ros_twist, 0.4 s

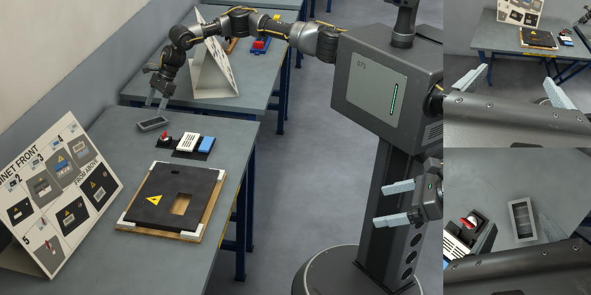R 557 -670 86, 46 1 -89, 3 -100 0, 82. L 500 386 318, 50 -70 -51, -82 -57 -2, 110. Base. Camera 1262 941 1050, -44 -71 -55, -85 53 -1

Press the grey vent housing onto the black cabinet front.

right_twist: {linear: {x: 0.010, y: -0.013, z: -0.070}, angular: {x: 0.00, y: 0.00, z: -0.03}}
right_gripper: {position: 0.074}
left_twist: {linear: {x: 0.000, y: 0.000, z: 0.000}, angular: {x: 0.00, y: 0.00, z: 0.00}}
left_gripper: {position: 0.110}
cmd_vel: {linear: {x: 0.000, y: 0.000}, angular: {z: 0.000}}
